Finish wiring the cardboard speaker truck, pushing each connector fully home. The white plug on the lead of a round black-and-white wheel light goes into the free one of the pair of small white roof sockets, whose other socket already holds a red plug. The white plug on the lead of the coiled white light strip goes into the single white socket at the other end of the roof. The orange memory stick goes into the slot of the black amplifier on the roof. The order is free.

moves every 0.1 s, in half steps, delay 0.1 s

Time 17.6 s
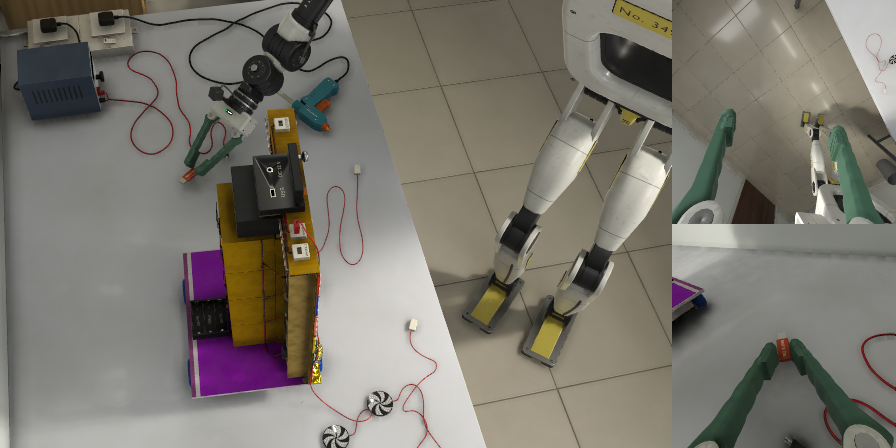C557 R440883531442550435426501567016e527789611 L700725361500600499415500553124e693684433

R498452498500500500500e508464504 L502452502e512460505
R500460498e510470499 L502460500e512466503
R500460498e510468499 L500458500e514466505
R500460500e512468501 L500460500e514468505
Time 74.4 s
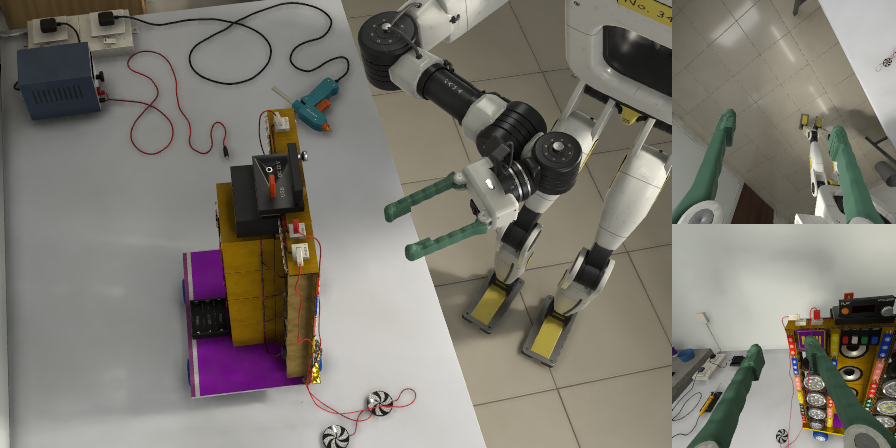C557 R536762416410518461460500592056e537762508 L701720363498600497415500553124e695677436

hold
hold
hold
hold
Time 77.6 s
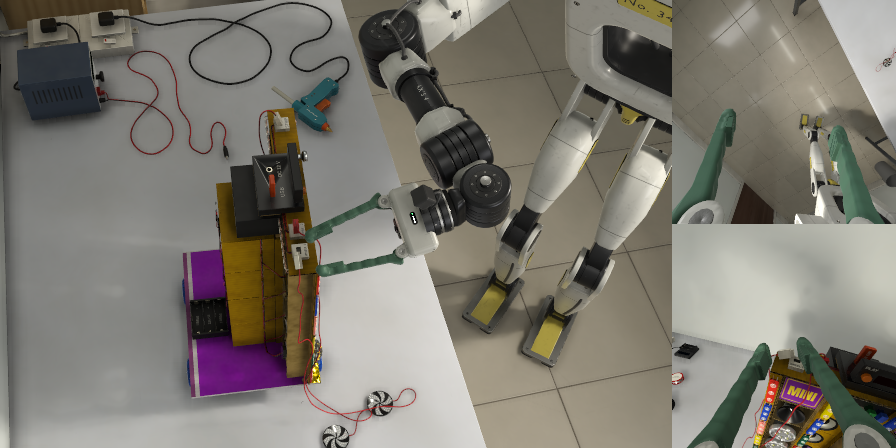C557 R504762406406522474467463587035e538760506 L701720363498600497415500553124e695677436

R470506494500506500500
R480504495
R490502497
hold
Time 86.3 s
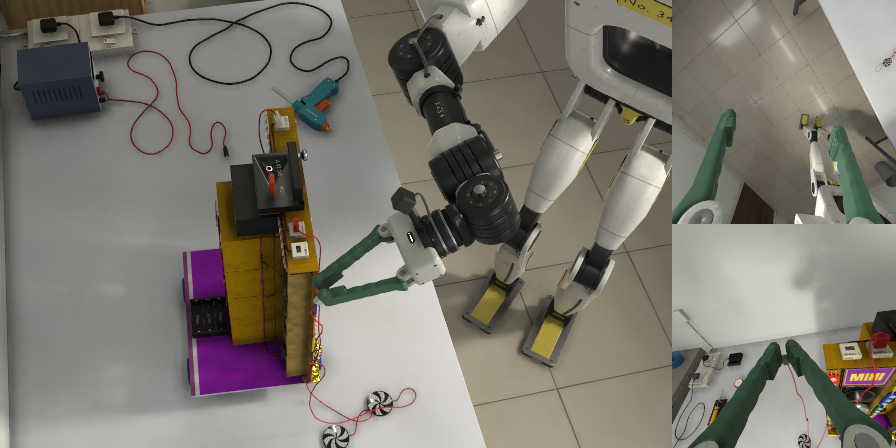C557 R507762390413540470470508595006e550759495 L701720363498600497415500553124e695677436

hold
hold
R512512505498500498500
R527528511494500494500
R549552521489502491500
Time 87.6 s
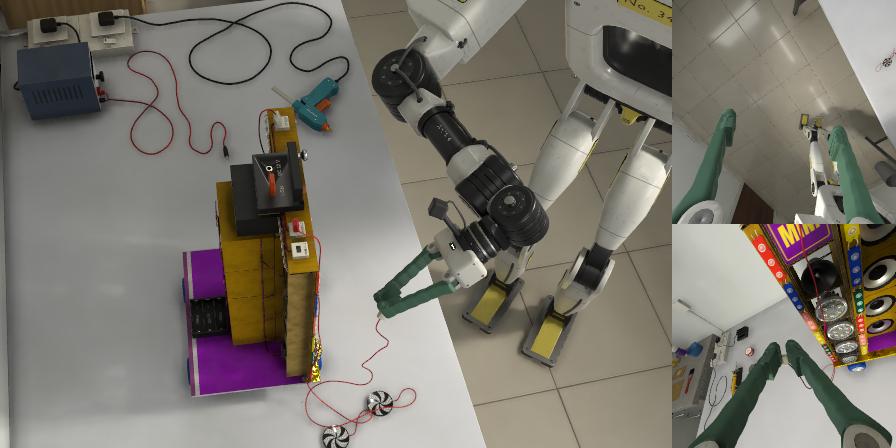C557 R533802405422550462482540590006e546784508 L701720363498600497415500553124e695677436

R514622535479506481500e489552551
R512620537479506481500
R512618539477506479500
R505616548477506479500
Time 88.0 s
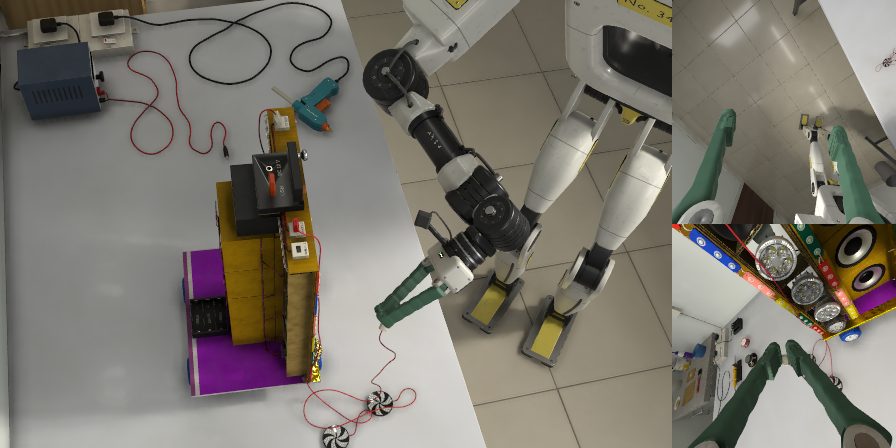C557 R536828413428554457493557582006e543794518 L701720363498600497415500553124e695677436

R497608554479504481500
R484600567479504481500
R476594577479506481500
R472590582479506481500
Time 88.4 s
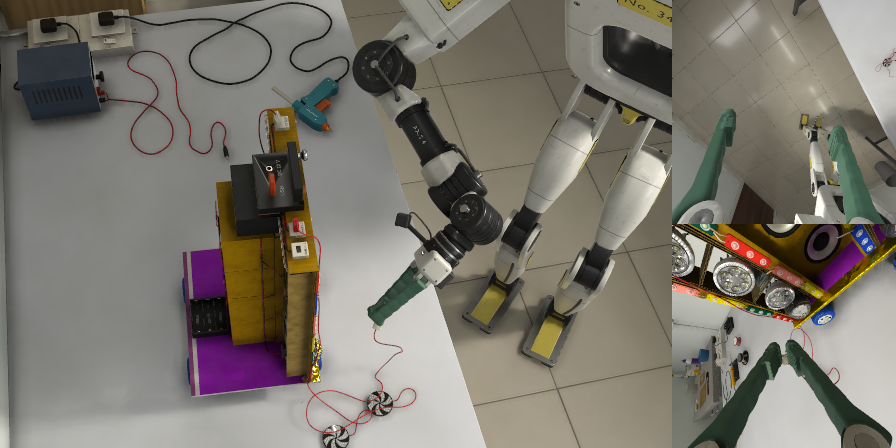C557 R534851426434556450505570572006e539802533 L701720363498600497415500553124e695677436

R472588582479504483500e485528595
R472586584479504485500
R476582583481504485500
R488574583483504487500
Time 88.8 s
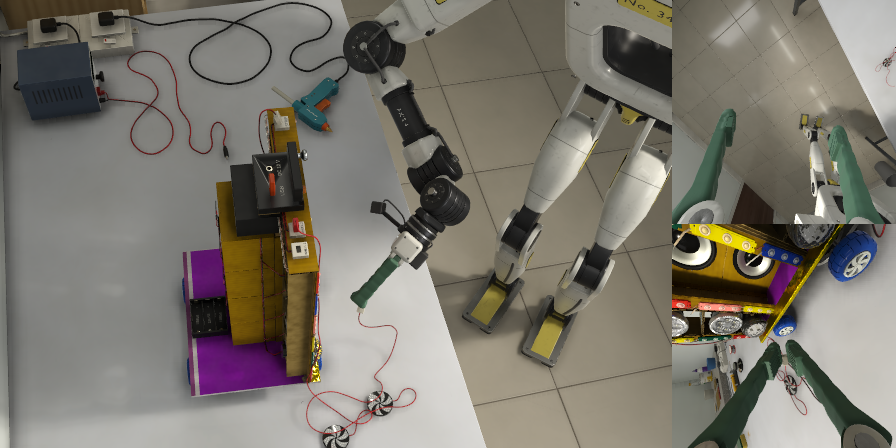C557 R528870444439556444517578560006e535808554 L701720363498600497415500553124e695677436

R500566584487504491500
R510558582492502494500
R516552577494502496500
R518544569
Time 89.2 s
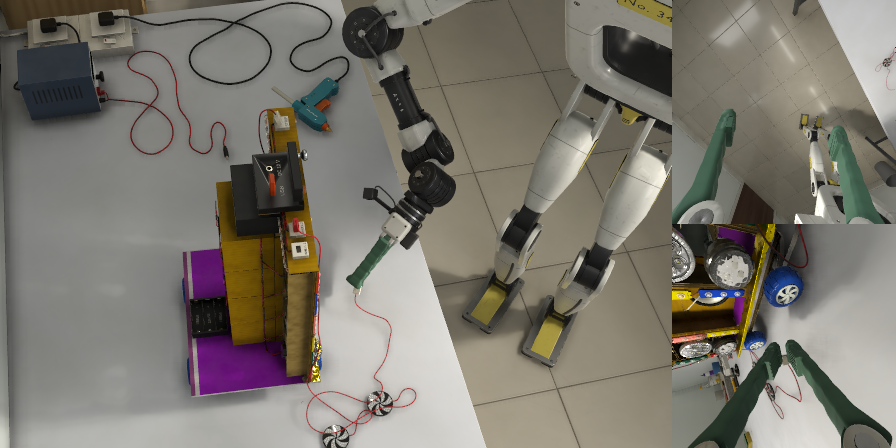C557 R529884462442555440524582552006e535811568 L701720363498600497415500553124e695677436

R513536557498500498500
R508526540
R505516524e502502506
R505508510
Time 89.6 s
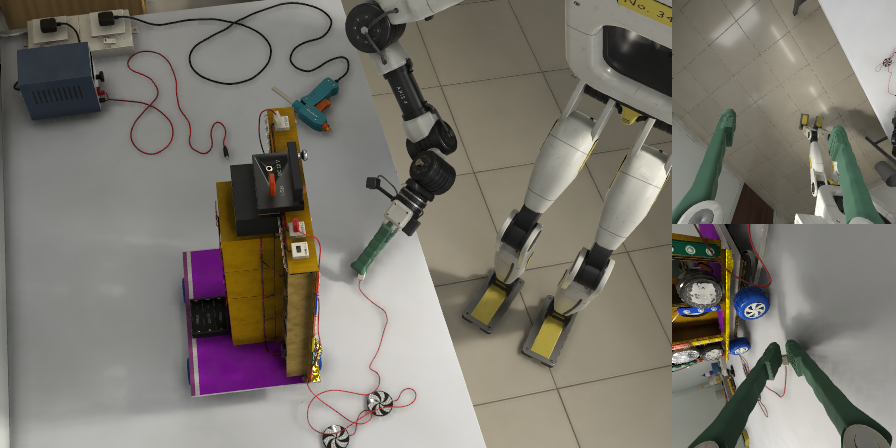C557 R532891473443555439525582551006e537813576 L701720363498600497415500553124e695677436

R502502502
hold
hold
R500496500500502500510
R500494502500502500515
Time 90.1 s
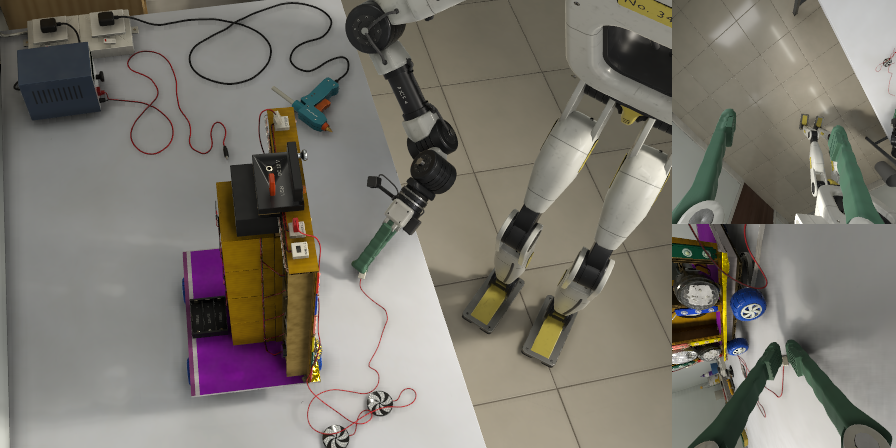C557 R532891474442555440525582551006e537813575 L701720363498600497415500553124e695677436

R500494508500500500500
R501496516
R501498526
R504496532
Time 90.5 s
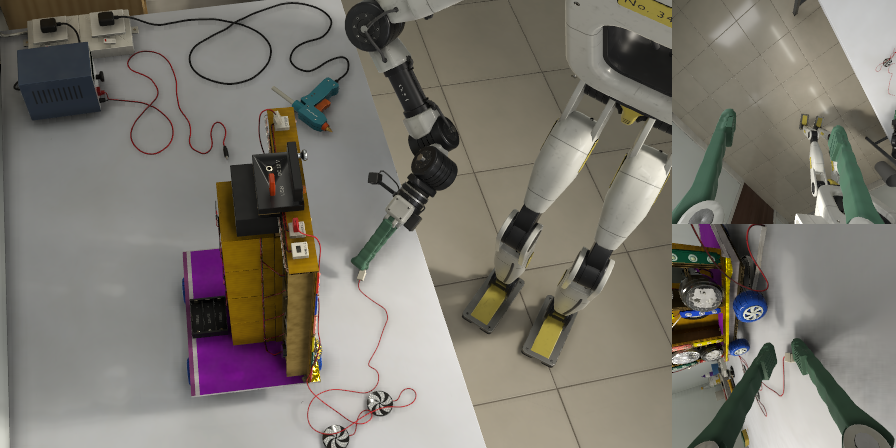C557 R532890476442555440525582551021e536812577 L701720363498600497415500553124e695677436

R510490536
R514486531
R509490520
hold
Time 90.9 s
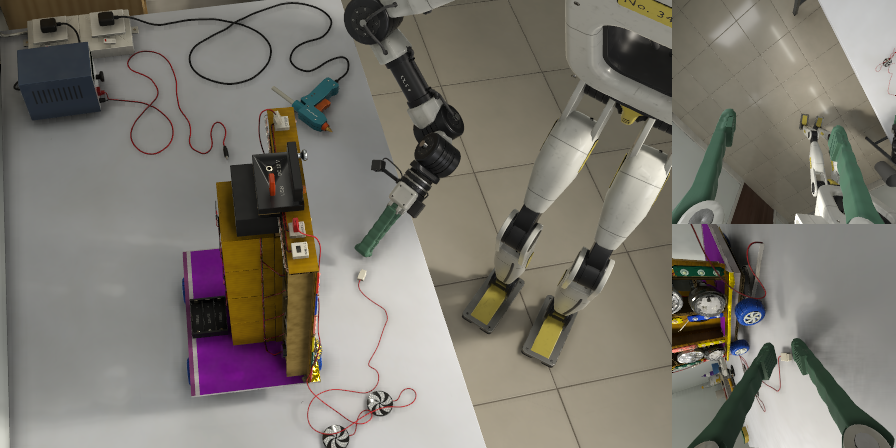C557 R534888483443555440526582551021e536811581 L701720363498600497415500553124e695677436

hold
hold
hold
hold
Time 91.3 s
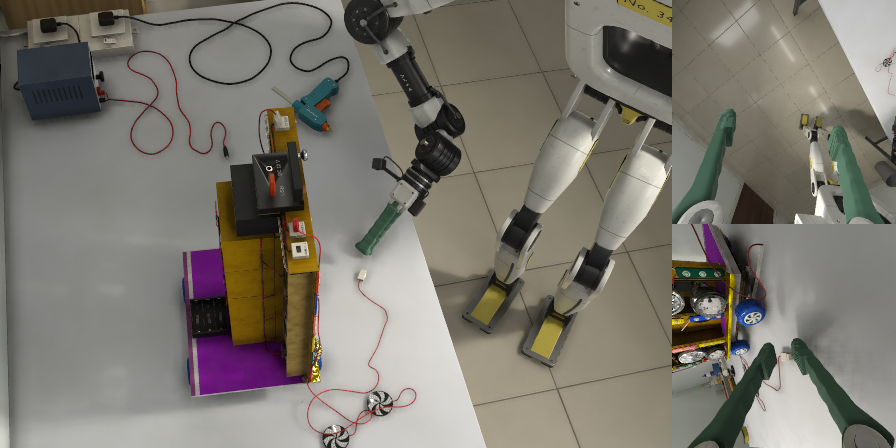C557 R534888483442555440525582551021e536811581 L701720363498600497415500553124e695677436

R500492498510486499500
R500484494520470501500e447434519
R498482494524466501500e437416515
R500484498524466499500e445418517
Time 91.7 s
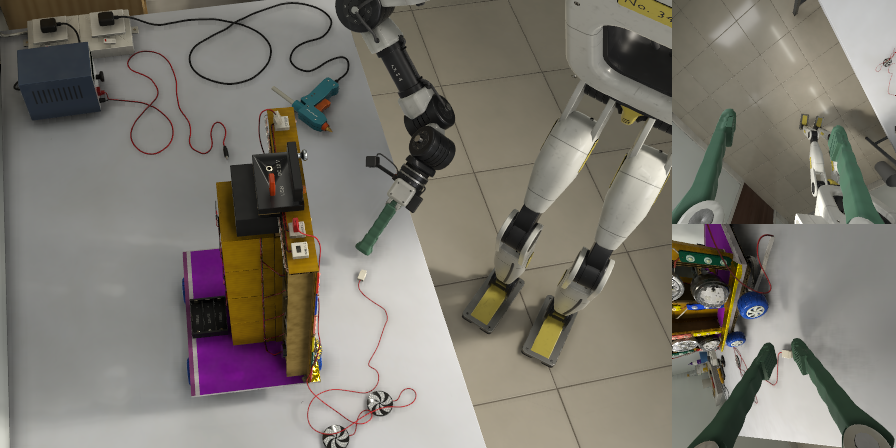C557 R534886482450560438517577561021e531805583 L701720363498600497415500553124e695677436

R500482498524466499500
R502482498524464499505
R502484496524464499500e464430504
R500488494526464499500
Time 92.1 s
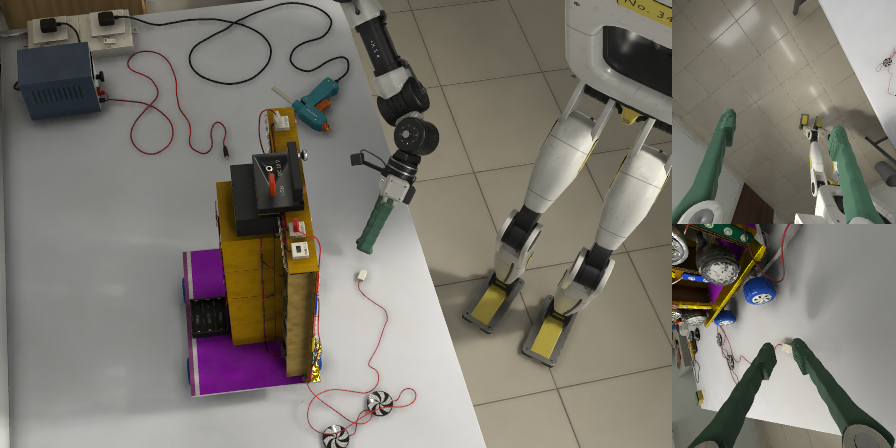C557 R534882481465570438500566575026e522790586 L701720363498600497415500553124e695677436

R498488492528462499500
R498488492528462499503
R497490488532460498500
R499492482534454498500
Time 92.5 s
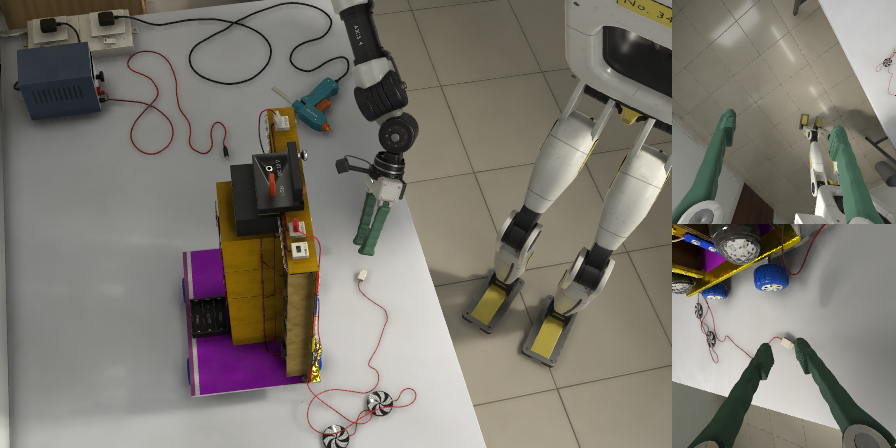C557 R534880480481581445477550583029e516779584 L701720363498600497415500553124e695677436

R497492476536450500503
R497496472544442500500e492472390
R496496466548436499503e502470358
R496496466550434501500
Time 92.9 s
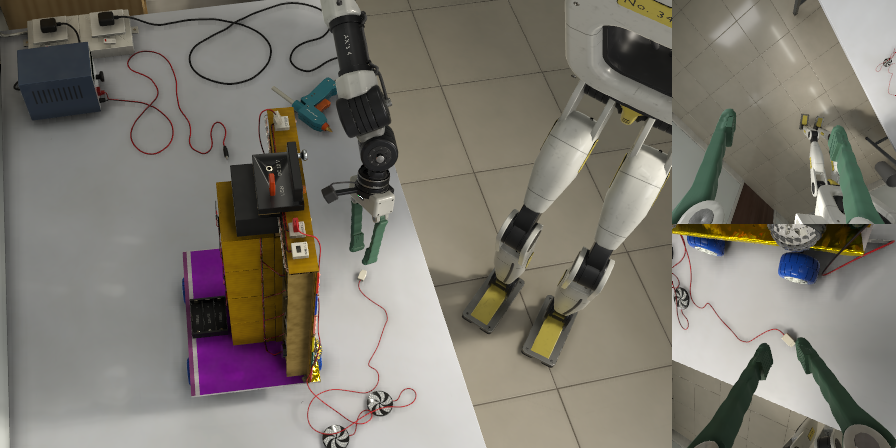C557 R534878474498594466444528578035e514774568 L701720363498600496415500553124e695677436

R496500468548434501504
R499506476546440502500
R499514482540446502500
R499514490530458500500
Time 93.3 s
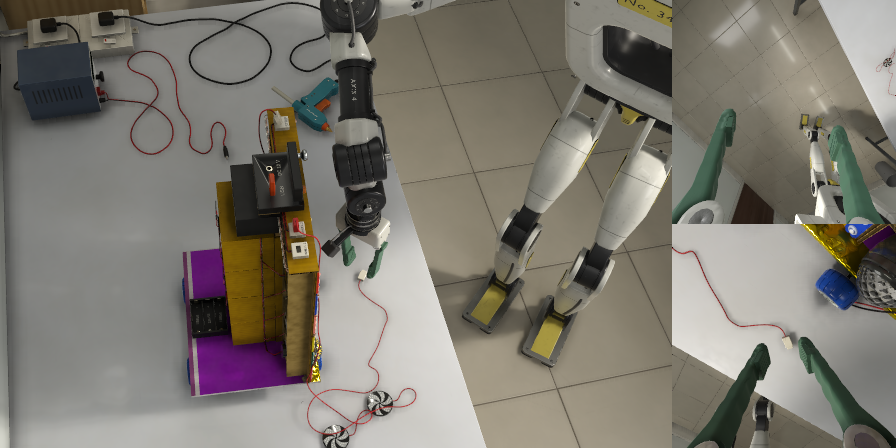C557 R533879468506600500414506550039e520769537 L701720363498600497415500553124e695677436

R500510496520472501500e544492424
R498506498510486501500e524490457
hold
hold
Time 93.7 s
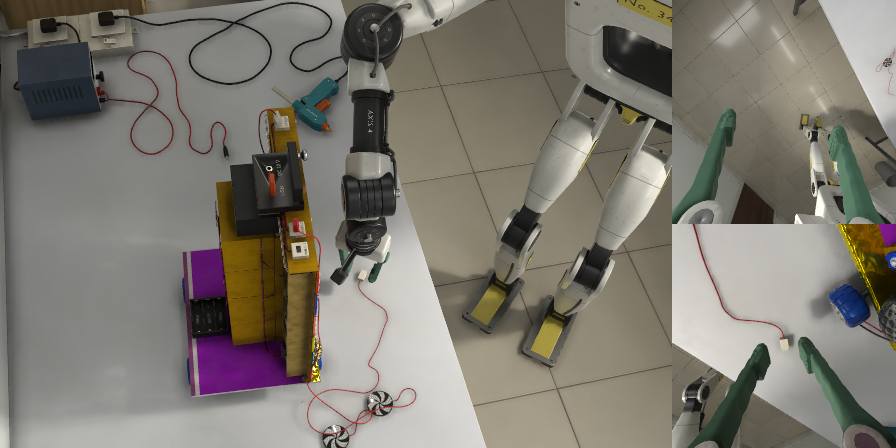C557 R533882467505599513406500534039e529768519 L701720363498600497415500553124e695677436

R500498498
hold
R502514502
R502528504500502502497
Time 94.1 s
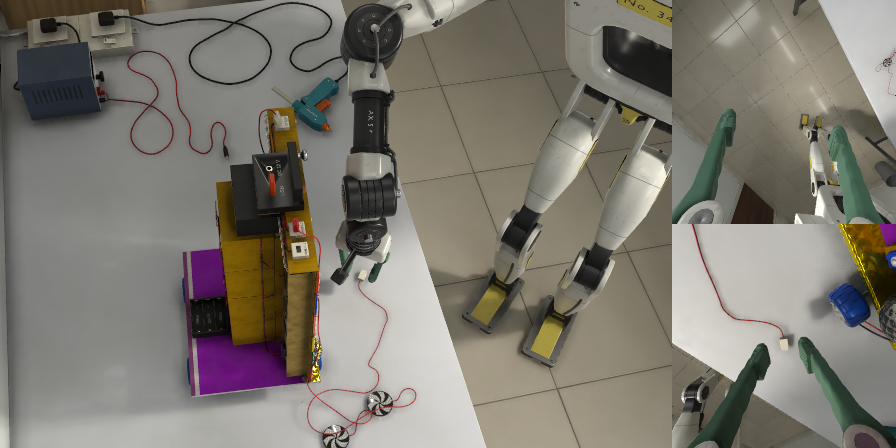C557 R533882467505599513406500535039e529768519 L701720363498600497415500553124e695677436

R502540506500504502500
R502544506500504500494
R502540506
R502532504500500500497
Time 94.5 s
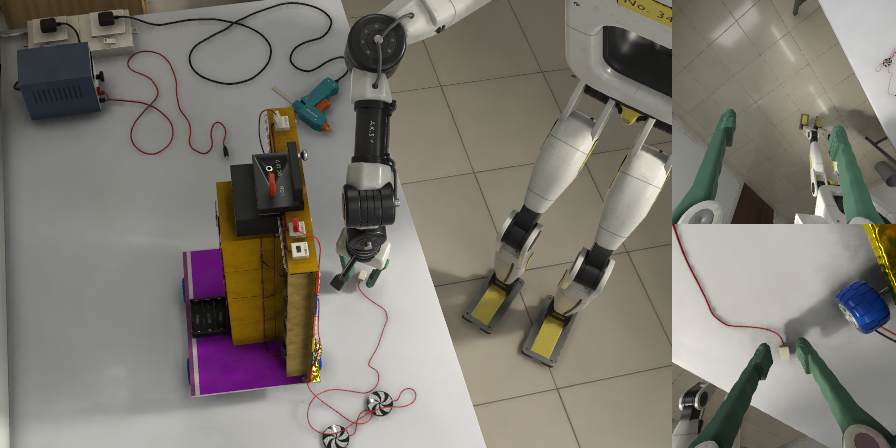C557 R533890468505599513407500537033e531773518 L701720363498600497415500553124e695677436

R502522502
R502514502
hold
hold
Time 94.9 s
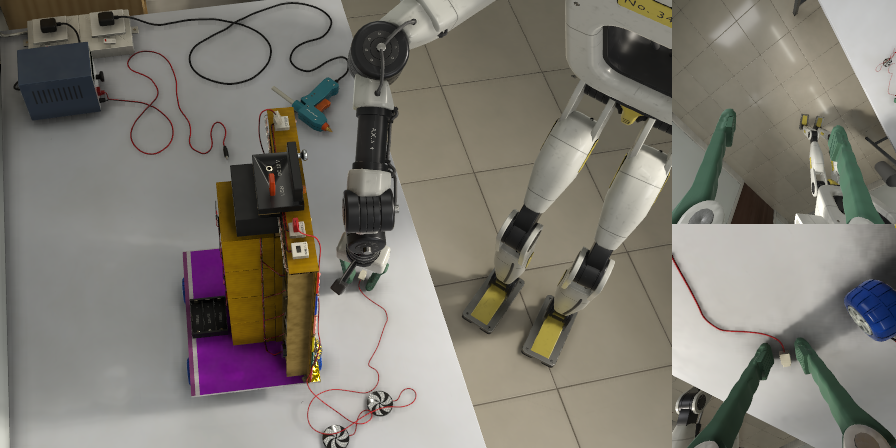C557 R534894469505599513407500536030e533776518 L701720363498600497415500553124e695677436

hold
hold
R500500502
R500498504
R500500504
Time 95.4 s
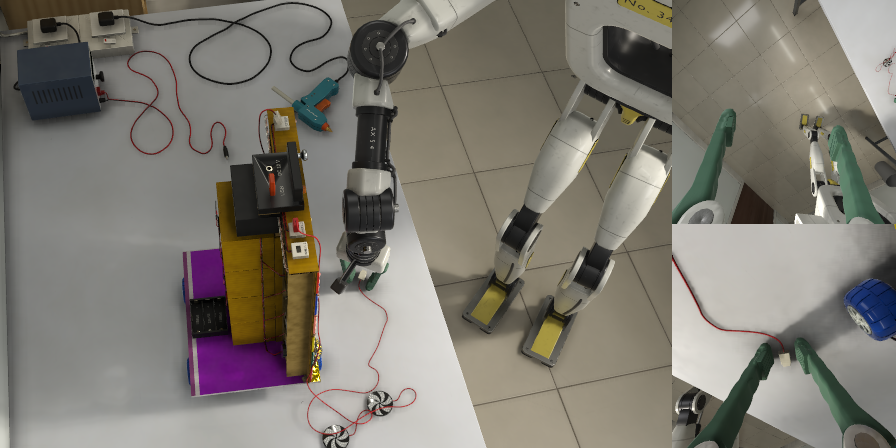C557 R534894469505599513407500537030e532776518 L701720363498600497415500553124e695677436

R500502500
hold
hold
R500502498500500500470
hold
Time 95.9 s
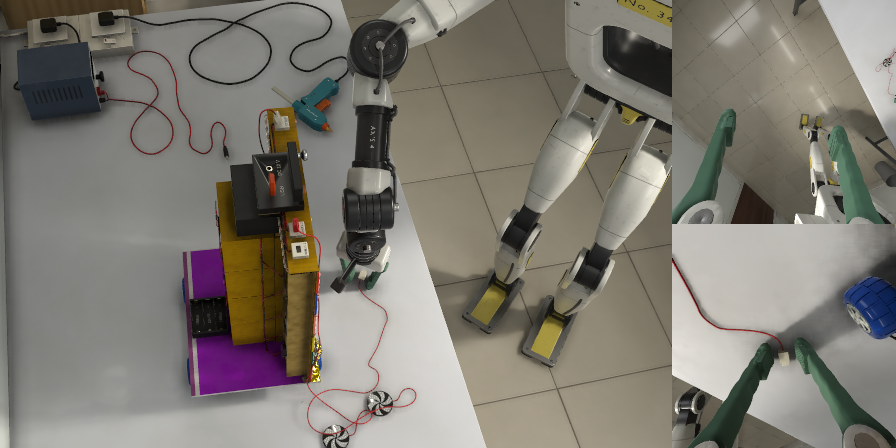C557 R534894470505599513407499536030e532776519 L701720363498600497415500553124e695677436

hold
hold
hold
hold
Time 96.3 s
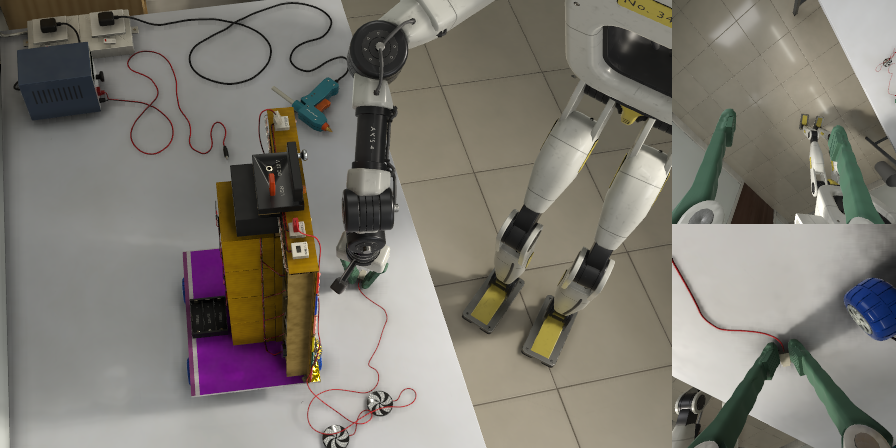C557 R534895469505599513407500536013e532776518 L701720363498600497415500553124e695677436

hold
hold
R502486498498500500500
R504468492494496502500
R507442476486490505500
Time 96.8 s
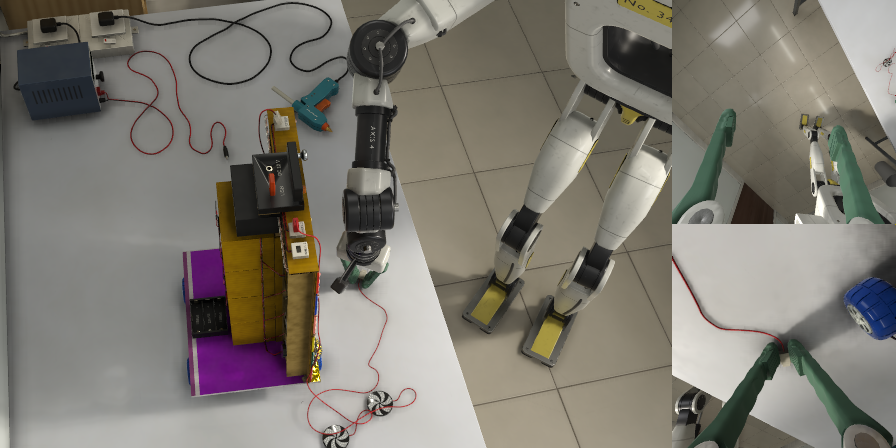C557 R534894469505599513407500536012e532775519 L701720363498600497415500553124e695677436

R514422457478484509500
R520410433467476514500
R522408417459468518500
R519406405451466521500
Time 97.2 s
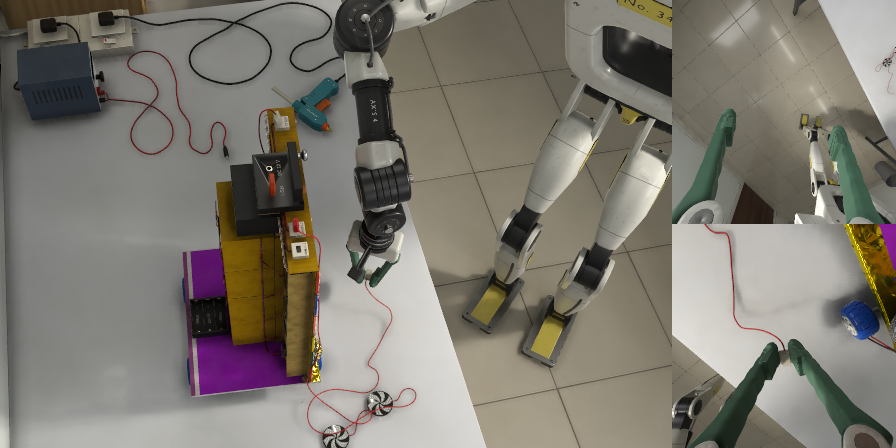C557 R536878460497600496403498525012e525766525 L701720363498600497415500553124e695677436

R515402401447470523500e474464537
R507400404447474523500e476470539
R499396406447478525500e480480539
R491394410445484525500e482490539
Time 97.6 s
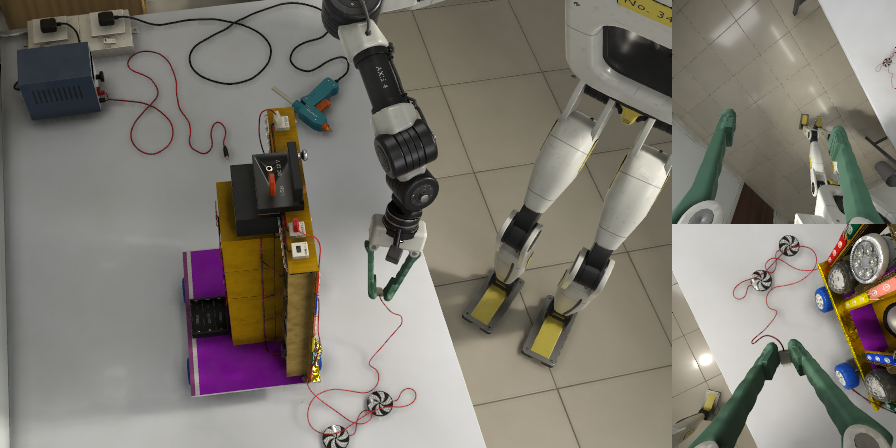C557 R540857440485590459401486505012e519758532 L701720363498600497415500553124e695677436

R485390415447492525500
R480388423449502525500
R478380427449510523500
R485378437451518519500
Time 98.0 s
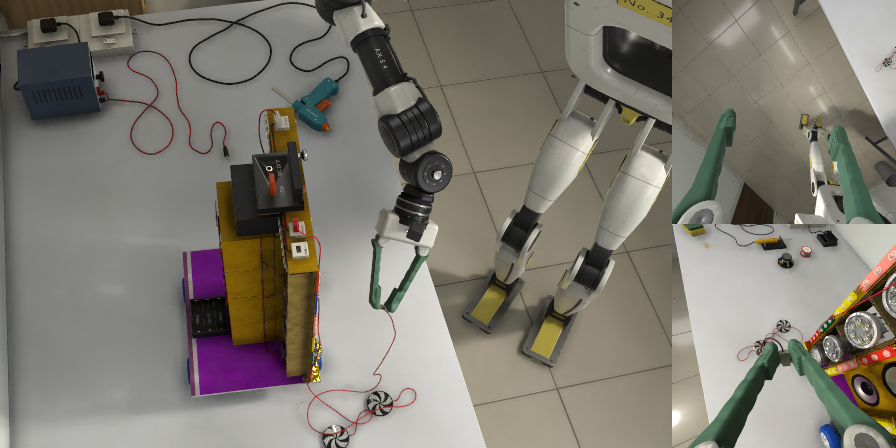C557 R537833421474565428405470507012e517756538 L701720363498600497415500553124e695677436

R491374446453526515500e509492476
R500372456456532508500
R510370461460538504500
R516370467466542500500
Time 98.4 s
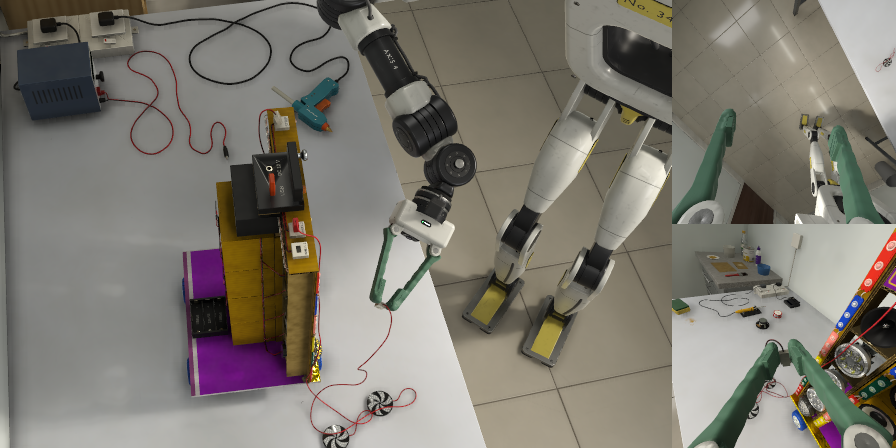C557 R535806409455535418412467534012e518755534 L701720363498600497415500553124e695677436

R515370471468546498500
R503374476472548493500
R489376479473552489500
R461388486479554485500
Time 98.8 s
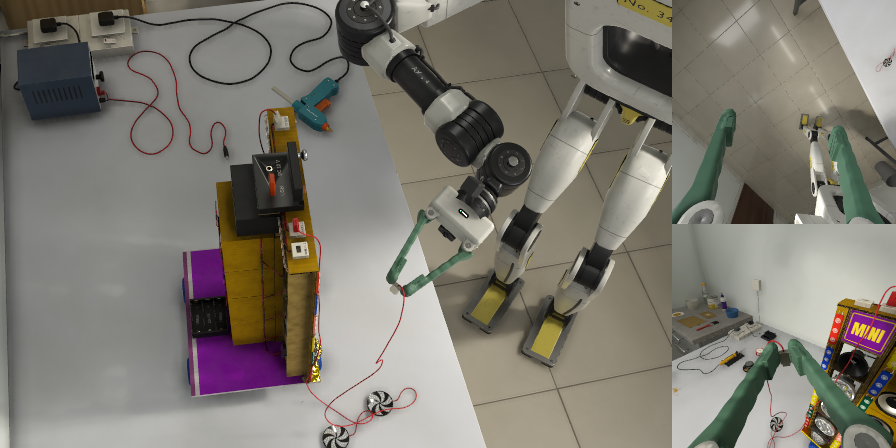C557 R537778403431519430428481566012e528763519 L701720363498600497415500553124e695677436

R436402493485554485500
R408426505491552486500
R393448516493548488500
R389474526497542490500
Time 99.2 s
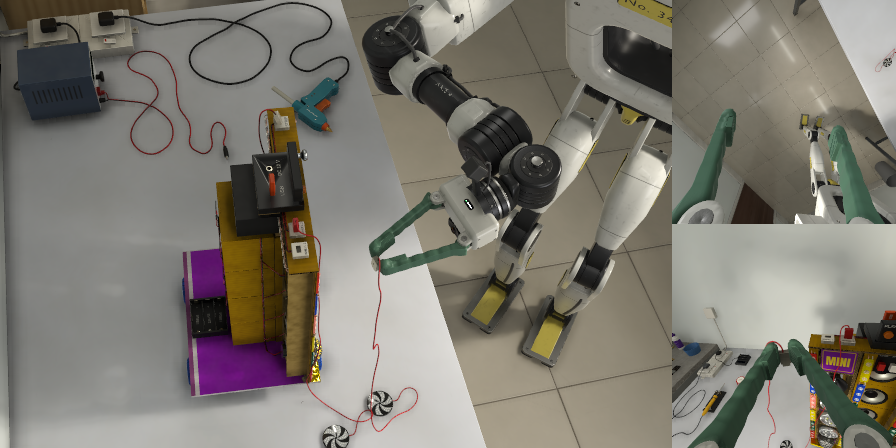C557 R524756402411521459458497591012e540761504 L701720363498600497415500553124e695677436

R396494534500534492500
R420510534500522494500
R446518531500512496500
R467518522500506500500
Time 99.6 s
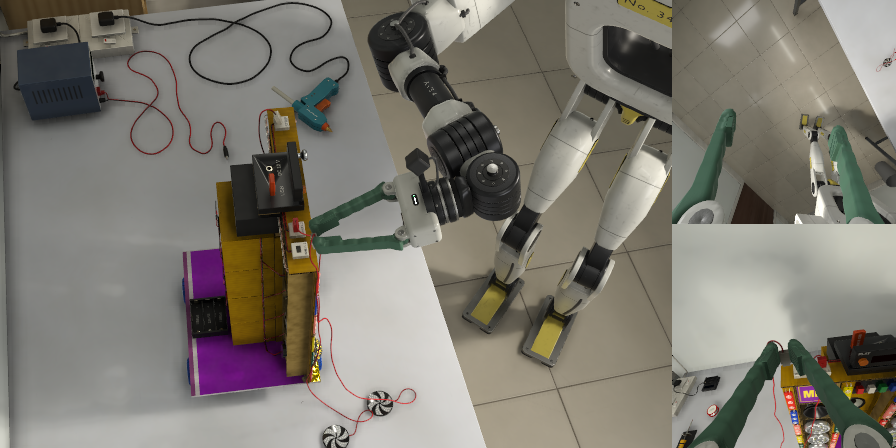C557 R503754408405527483482500598012e541757502 L701720363498600497415500553124e695677436

R481512513
R494506504500502500500
hold
R500500500
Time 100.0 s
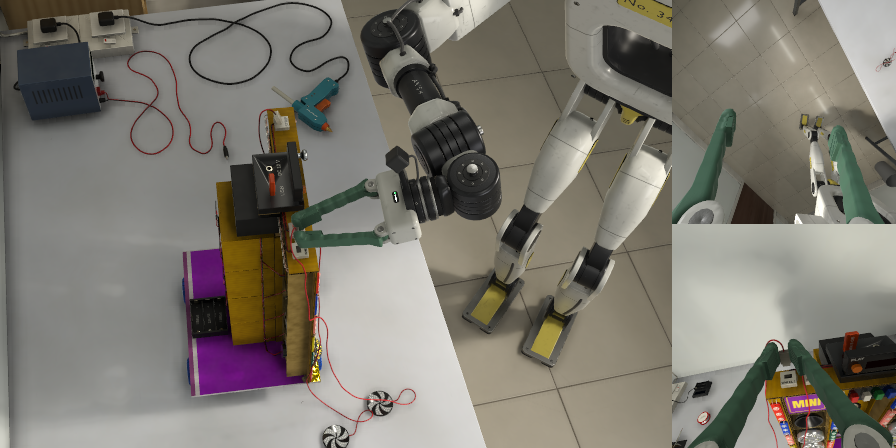C557 R498756412405527485485500599012e539758505 L701720363498600497415500553124e695677436

hold
hold
hold
hold
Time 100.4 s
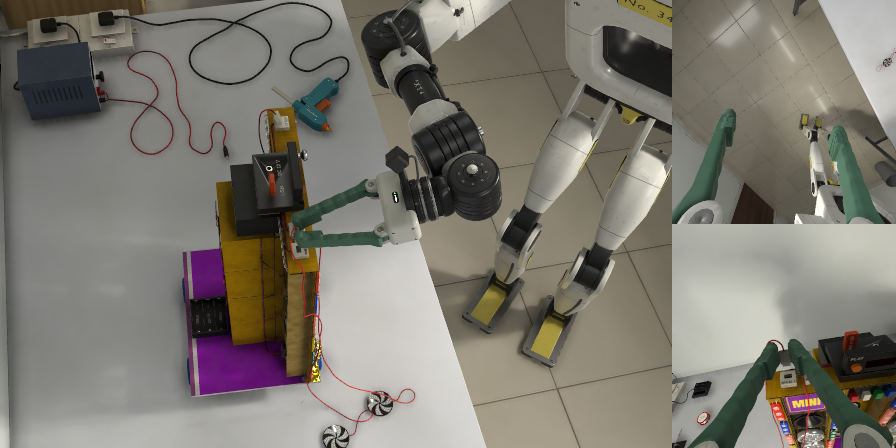C557 R498756412405527486485500599012e539758505 L701720363498600497415500553124e695677436

hold
hold
hold
hold
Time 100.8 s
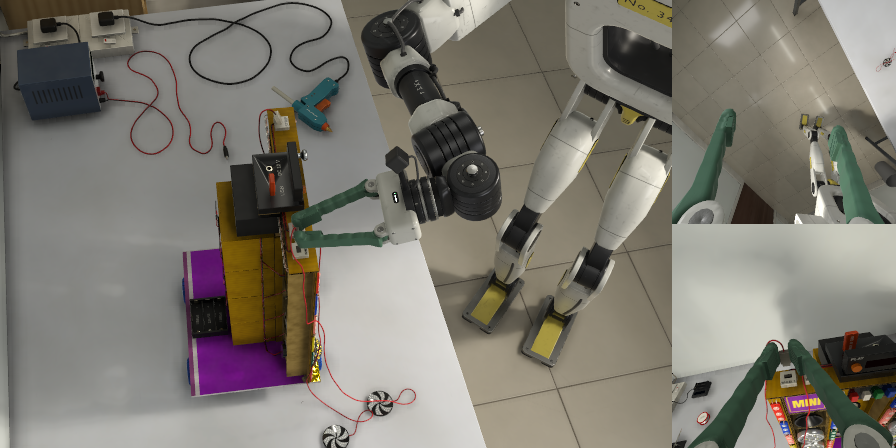C557 R498756412405527486485500599012e539758505 L701720363498600497415500553124e695677436

hold
hold
hold
hold
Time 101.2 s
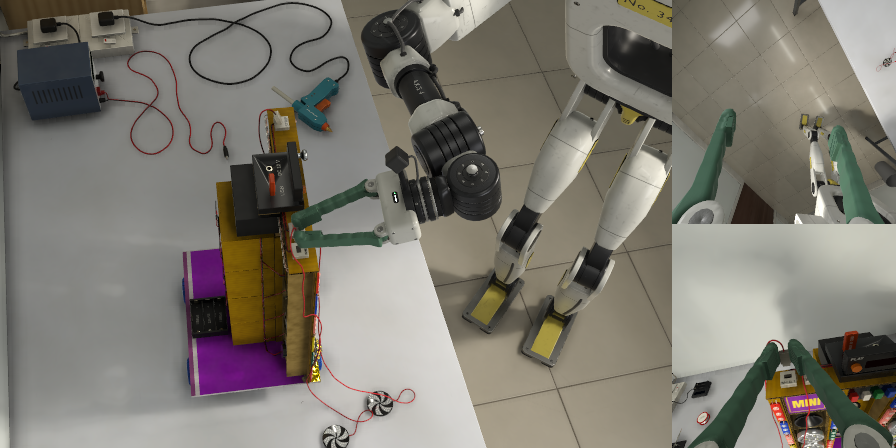C557 R498756412405527486485500599012e539758505 L701720363498600497415500553124e695677436

hold
hold
hold
hold
